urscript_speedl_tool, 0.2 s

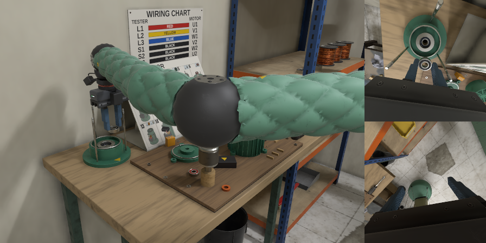R 900 163 1299, 0 100 0, 96 0 29, 110. L -220 370 876, 1 100 0, 69 -1 72, 33. Base. Camera 1296, 0 38 93, 100 0 0

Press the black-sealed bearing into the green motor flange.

speedl(in_tool([0.002, -0.001, 0.001, 0.00, 0.00, 0.00]), a=5) # right
rq_move(0) # right
speedl(in_tool([0.132, -0.031, 0.097, 0.01, -0.02, 0.03]), a=5) # left
rq_move(253) # left
set_base([0.000, 0.000, 0.00])
